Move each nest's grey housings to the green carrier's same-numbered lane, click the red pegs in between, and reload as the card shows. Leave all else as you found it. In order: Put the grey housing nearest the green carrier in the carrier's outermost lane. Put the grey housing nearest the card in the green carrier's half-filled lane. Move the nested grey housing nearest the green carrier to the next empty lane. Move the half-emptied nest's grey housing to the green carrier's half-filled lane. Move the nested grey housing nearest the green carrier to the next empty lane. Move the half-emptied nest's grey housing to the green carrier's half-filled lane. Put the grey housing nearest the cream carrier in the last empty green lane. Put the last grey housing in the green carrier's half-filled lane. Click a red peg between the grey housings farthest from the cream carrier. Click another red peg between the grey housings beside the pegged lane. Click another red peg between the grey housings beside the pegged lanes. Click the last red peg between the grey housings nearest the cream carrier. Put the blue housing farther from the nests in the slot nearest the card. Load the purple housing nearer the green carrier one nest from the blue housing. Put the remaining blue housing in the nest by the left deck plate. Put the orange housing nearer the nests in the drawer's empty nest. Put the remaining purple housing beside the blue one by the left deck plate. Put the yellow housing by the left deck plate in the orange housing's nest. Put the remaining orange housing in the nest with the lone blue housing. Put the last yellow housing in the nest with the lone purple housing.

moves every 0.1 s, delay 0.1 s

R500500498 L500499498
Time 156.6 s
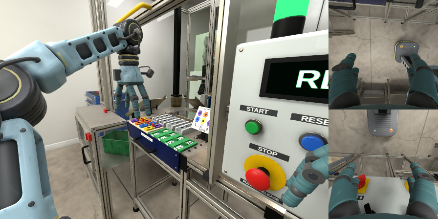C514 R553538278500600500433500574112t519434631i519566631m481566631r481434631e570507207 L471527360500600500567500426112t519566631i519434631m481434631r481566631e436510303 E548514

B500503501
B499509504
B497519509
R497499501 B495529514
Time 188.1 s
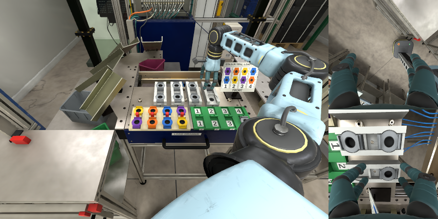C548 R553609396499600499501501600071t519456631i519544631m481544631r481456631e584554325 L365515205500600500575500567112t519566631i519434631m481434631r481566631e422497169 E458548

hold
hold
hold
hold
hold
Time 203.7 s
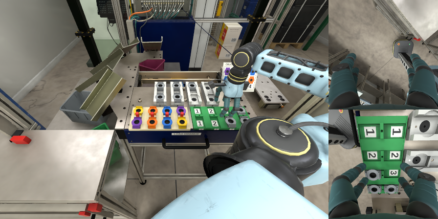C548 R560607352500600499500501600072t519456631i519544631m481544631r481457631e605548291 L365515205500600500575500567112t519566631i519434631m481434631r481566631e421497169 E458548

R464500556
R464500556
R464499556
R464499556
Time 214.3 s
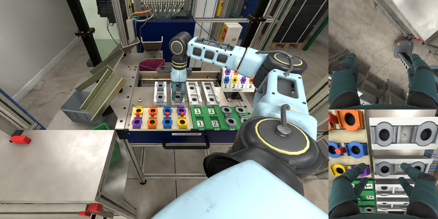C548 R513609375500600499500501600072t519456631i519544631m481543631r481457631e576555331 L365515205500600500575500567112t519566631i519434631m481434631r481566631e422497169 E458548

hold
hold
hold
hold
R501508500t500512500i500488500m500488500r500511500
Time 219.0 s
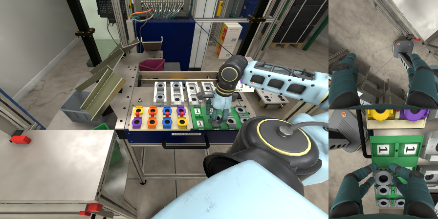C548 R550613342500600500500500600024t519480631i519520631m481528633r481473632e606549290 L365515205500600500575500567112t519566631i519434631m481434631r481566631e421497169 E458548

Rr500541480
R500505500m500457479r500542480
Rm500456478r500543479
hold
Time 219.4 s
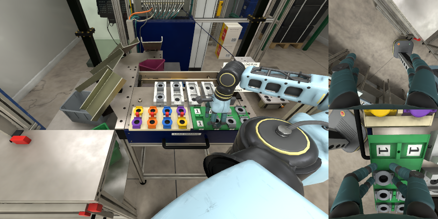C548 R550618341500600500500500600024t519480631i519520631m481528633r481473632e605549290 L365515205500600500575500567112t519566631i519434631m481434631r481566631e421497169 E458548

hold
hold
Rt500487500i500512500m500467484r500533484
Rm500468485r500532485
Rm500469486r500531486
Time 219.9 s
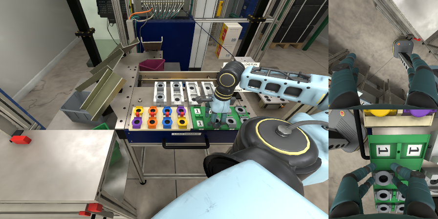C548 R550618342500600500500500600035t519474631i519525631m481528632r481473632e605549291 L365515205500600500575500567112t519566631i519434631m481434631r481566631e421497169 E458548

Ri500505500m500470487r500529487
Rm500471487
Rm500472488r500528488
Rm500473489r500527489
Rr500526489
Rm500474490r500525490
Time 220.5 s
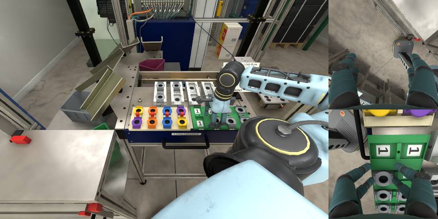C548 R550618342500600500500500600049t519467631i519532631m481528631r481472631e605549291 L365515205500600500575500567112t519566631i519434631m481434631r481566631e421497169 E458548

Rm500475490
Rm500476491r500524491
Rm500477492r500524492
Rm500477492r500523492
Rm500478493r500522493
Rm500479493r500521493
Rm500480494r500521494
Rr500520494
Rm500481494r500519495
Rm500482495r500518495
Rm500483495r500518496
Rm500484496r500517496
Rr500516496
Rm500485497
Rm500486497r500515497
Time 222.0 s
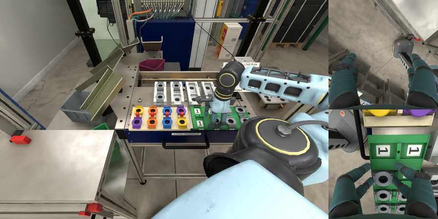C548 R550618342500600500500500600049t519467631i519532631m481528630r481471630e605549291 L365515205500600500575500567112t519566631i519434631m481434631r481566631e421497169 E458548

Rm500487497r500514497
Rm500488497
Rr500513498
Rm500489498r500512498
Rm500490498r500511498
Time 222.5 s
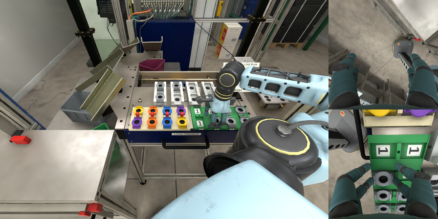C548 R550618342500600500500500600049t519467631i519532631m481528630r481472631e605549291 L365515205500600500575500567112t519566631i519434631m481434631r481566631e421497169 E458548

Rm500491498
Rr500510498
Rm500492499r500509498
Rm500493499r500508498
hold
Rm500494499r500506499
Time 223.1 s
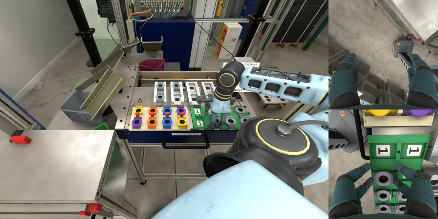C548 R550618342500600500500500600049t519467631i519532631m481529631r481472631e605549291 L365515205500600500575500567112t519566631i519434631m481434631r481566631e421497169 E458548

hold
Rm500495499r500505499
Rr500504499
Rm500496499r500503499
hold
Rm500497500r500502500
Rm500498500
Rr500501500
Rm500499500
Rr500501500
Rm500500499r500501500
Rr500500499
Rm500501500r500499500
R500496499t500489500i500511500m500513500r500487500
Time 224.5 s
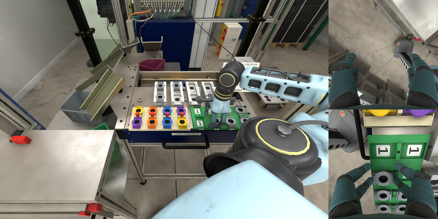C548 R550618342500600500500500600049t519467631i519532631m481530631r481470631e605549291 L365515205500600500575500567112t519566631i519434631m481434631r481566631e421497169 E458548

R500488499i500512500m500515500r500485500
R501479499t500491500m500512500r500488500
R501470499m500505500r500495500
R499471501
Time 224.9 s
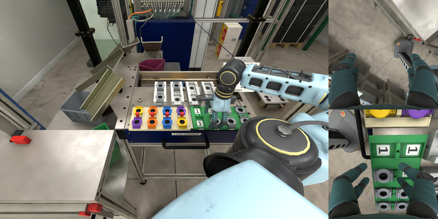C548 R550615341500600500500500600069t519457631i519542631m481543631r481457631e606549290 L365515205500600500575500567112t519566631i519434631m481434631r481566631e421497169 E458548

R495478506e499503507
R490487513e495505519
R484494522e491504530
R478498532e487506540
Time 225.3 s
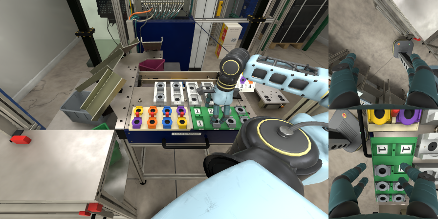C548 R549608343500600500500500600071t519456631i519544631m481544631r481456631e605549292 L365515205500600500575500567112t519566631i519434631m481434631r481566631e421497170 E458548

R472499541
R466499548501499500500
R462500552
R460500554
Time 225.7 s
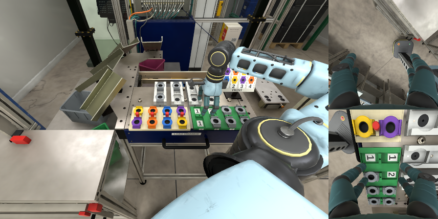C548 R543607352500600499500501600072t519456631i519544631m481544631r481456631e600551305 L365515205500600500575500567112t519566631i519434631m481434631r481566631e421497169 E458548

R459500555
R459500556
R459499556
R460499555
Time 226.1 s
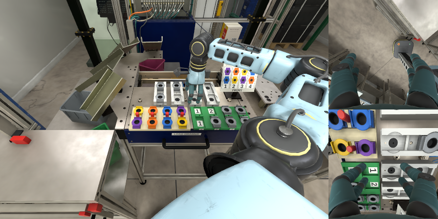C548 R529607371500600499500501600072t519456631i519544631m481544631r481456631e587553322 L365515205500600500575500567112t519566631i519434631m481434631r481566631e421497169 E458548

R462499553
R465501548
R470505541502499500500e453503523
R477508532e461501517
